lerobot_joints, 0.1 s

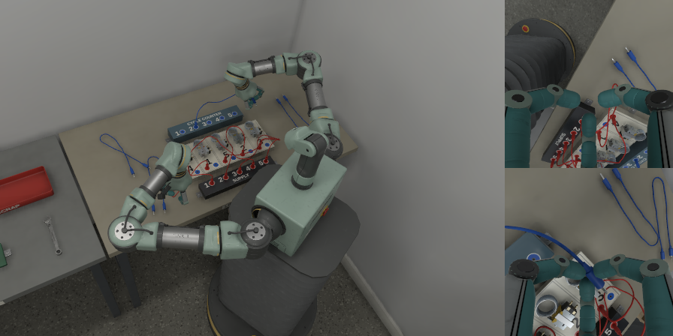R joints 106 51 -112 101 -142 133 2, 461 -408 154, -16 -44 -88, -99 10 12, 10, tips 0 -13 131, 13 7 132, -11 4 131. L joints 91 42 -76 128 -125 126 78, 383 167 186, 0 0 -100, 81 58 0, 24, tips 0 20 133, 17 -10 132, -17 -10 133. Torso joints 378. Base. Camera -176 767 1540, 26 -52 -81, -81 -58 11
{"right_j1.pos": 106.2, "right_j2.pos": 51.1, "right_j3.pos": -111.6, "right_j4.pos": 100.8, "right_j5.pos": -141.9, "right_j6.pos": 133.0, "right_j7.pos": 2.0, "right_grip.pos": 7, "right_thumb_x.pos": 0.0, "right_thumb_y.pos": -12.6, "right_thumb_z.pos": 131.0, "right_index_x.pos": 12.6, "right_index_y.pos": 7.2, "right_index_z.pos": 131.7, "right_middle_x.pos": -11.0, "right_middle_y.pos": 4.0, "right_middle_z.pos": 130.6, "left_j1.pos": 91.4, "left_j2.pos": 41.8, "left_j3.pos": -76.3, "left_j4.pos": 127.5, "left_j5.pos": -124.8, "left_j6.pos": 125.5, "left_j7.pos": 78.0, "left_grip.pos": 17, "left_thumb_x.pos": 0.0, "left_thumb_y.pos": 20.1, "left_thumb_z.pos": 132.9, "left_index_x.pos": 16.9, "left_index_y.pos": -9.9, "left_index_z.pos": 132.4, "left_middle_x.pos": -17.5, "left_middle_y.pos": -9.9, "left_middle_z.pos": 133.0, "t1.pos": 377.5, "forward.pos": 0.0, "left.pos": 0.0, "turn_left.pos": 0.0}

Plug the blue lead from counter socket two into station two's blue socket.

{"right_j1.pos": 107.9, "right_j2.pos": 45.5, "right_j3.pos": -117.1, "right_j4.pos": 106.8, "right_j5.pos": -143.0, "right_j6.pos": 139.1, "right_j7.pos": 33.9, "right_grip.pos": 0, "right_thumb_x.pos": 0.0, "right_thumb_y.pos": -9.1, "right_thumb_z.pos": 128.8, "right_index_x.pos": 4.0, "right_index_y.pos": 2.3, "right_index_z.pos": 126.0, "right_middle_x.pos": -4.8, "right_middle_y.pos": 3.0, "right_middle_z.pos": 127.5, "left_j1.pos": 91.3, "left_j2.pos": 41.8, "left_j3.pos": -76.3, "left_j4.pos": 127.6, "left_j5.pos": -124.8, "left_j6.pos": 125.5, "left_j7.pos": 78.0, "left_grip.pos": 17, "left_thumb_x.pos": 0.0, "left_thumb_y.pos": 20.3, "left_thumb_z.pos": 133.0, "left_index_x.pos": 16.9, "left_index_y.pos": -10.3, "left_index_z.pos": 133.1, "left_middle_x.pos": -17.7, "left_middle_y.pos": -10.0, "left_middle_z.pos": 133.1, "t1.pos": 378.1, "forward.pos": -0.2, "left.pos": -0.2, "turn_left.pos": 0.0}
